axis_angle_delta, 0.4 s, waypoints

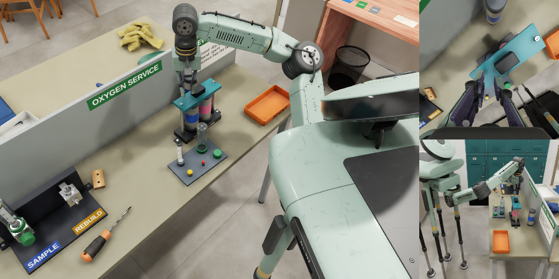R 632 274 226, 0 0 -100, -13 -99 0, 19. Base. Camera -168 407 961, 61 -16 -78, -23 -97 3

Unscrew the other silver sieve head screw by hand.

position: -1.6 2.4 -0.5; rotation: 0.00 -0.01 -1.00 50.0
base: 0.0 0.0 0.0
